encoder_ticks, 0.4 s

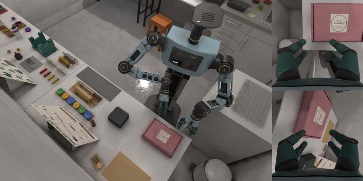R joints 43 33 -90 131 -4 -84 77, 384 -2 181, 71 24 -67, 63 21 75, 59, tips 19 -38 131, 19 38 131, -19 38 131, -19 -38 131. L joints 8 30 -22 127 27 -101 115, 430 186 176, 32 -7 -95, -20 -98 1, 60, tips 19 38 131, 19 -38 131, -19 -38 131, -19 38 131. Torso joints 810. Base. Camera 953 -18 1253, -51 -17 -84, -42 91 7
2533,2419,1023,3536,2001,1088,2926,59,19,-38,131,19,38,131,-19,38,131,-19,-38,131,2141,2388,1801,3489,2352,900,3352,60,19,38,131,19,-38,131,-19,-38,131,-19,38,131,810,0,0,2048

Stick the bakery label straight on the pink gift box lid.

2533,2418,1023,3535,2000,1086,2926,60,19,-38,131,19,38,131,-19,38,131,-19,-38,131,2117,2407,1822,3518,2358,907,3349,61,19,39,131,19,-38,131,-19,-38,131,-19,39,131,810,0,0,2048
